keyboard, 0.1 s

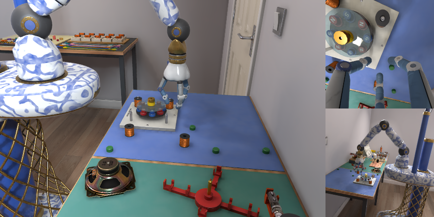R 52 384 852, 0 100 1, 96 0 -28, 44, tips 0 -30 147, 26 15 147, -26 15 147. Base. Camera 471, 1 44 90, 100 -1 0

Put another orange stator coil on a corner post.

> d4 f5 s20
